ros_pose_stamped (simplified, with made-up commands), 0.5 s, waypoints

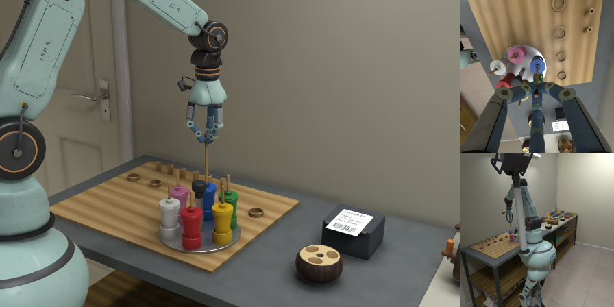R 444 -151 241, -1 2 -100, 77 -64 -2, 2, tips 0 -11 147, 7 4 147, -8 4 147. Base. Camera -617 -914 683, 79 51 -35, 55 -84 1
pose: {position: {x: 0.4441, y: -0.1510, z: 0.2412}, orientation: {x: -0.906, y: -0.422, z: -0.001, w: 0.012}}
gripper: {position: 0.0024}
thumb: {thumb_x: 0.0000, thumb_y: -0.0105, thumb_z: 0.1469}
index: {index_x: 0.0072, index_y: 0.0040, index_z: 0.1468}
middle: {middle_x: -0.0077, middle_y: 0.0043, middle_z: 0.1467}
base: {forward: 0.0000, left: 0.0000, turn_left: 0.000}

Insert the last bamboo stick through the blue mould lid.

pose: {position: {x: 0.4441, y: -0.1510, z: 0.1912}, orientation: {x: -0.906, y: -0.422, z: -0.001, w: 0.012}}
gripper: {position: 0.0004}
thumb: {thumb_x: 0.0000, thumb_y: -0.0059, thumb_z: 0.1447}
index: {index_x: 0.0021, index_y: 0.0004, index_z: 0.1437}
middle: {middle_x: -0.0011, middle_y: 0.0006, middle_z: 0.1430}
base: {forward: -0.0007, left: -0.0001, turn_left: 0.000}
